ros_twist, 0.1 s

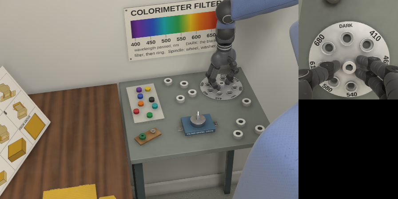R 791 -270 27, 0 0 -100, 11 99 0, 30, tips 0 -27 177, 15 26 178, -15 26 178. Camera -438 681 1226, 69 -33 -64, -47 -88 -5

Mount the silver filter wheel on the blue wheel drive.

twist: {linear: {x: 0.000, y: 0.000, z: 0.000}, angular: {x: 0.00, y: 0.00, z: 0.00}}
gripper: {position: 0.027}
thumb: {thumb_x: 0.000, thumb_y: 0.031, thumb_z: -0.001}
index: {index_x: 0.000, index_y: -0.030, index_z: -0.001}
middle: {middle_x: 0.000, middle_y: -0.030, middle_z: -0.001}
